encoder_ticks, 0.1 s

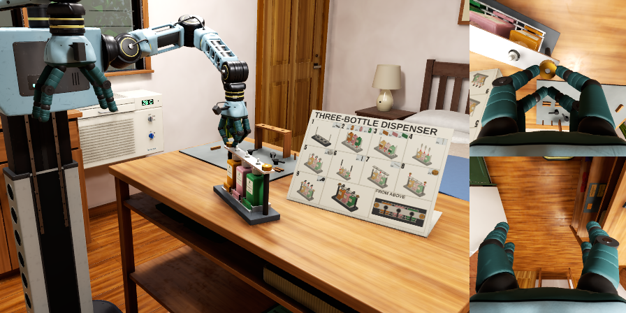R joints 115 21 -101 64 -69 98 133, 555 -125 383, 0 0 -100, 0 100 0, 112, tips 19 -66 131, 19 66 131, -19 66 131, -19 -66 131. L joints 18 105 -37 114 -84 67 -161, 358 460 168, 0 0 -100, -100 -7 0, 19, tips 18 17 131, 19 -18 131, -19 -6 127, -19 6 127. Torso joints 795. Base. Camera 1352 -445 548, -70 64 -31, 67 74 1
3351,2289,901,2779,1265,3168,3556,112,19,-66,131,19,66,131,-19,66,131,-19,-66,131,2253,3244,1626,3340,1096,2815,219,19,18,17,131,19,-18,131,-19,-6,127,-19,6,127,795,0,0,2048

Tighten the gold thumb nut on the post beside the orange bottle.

3351,2289,901,2779,1265,3168,3556,112,19,-66,131,19,66,131,-19,66,131,-19,-66,131,2253,3245,1626,3337,1098,2816,214,6,18,16,130,19,-15,130,-19,-5,126,-19,5,126,796,0,0,2048
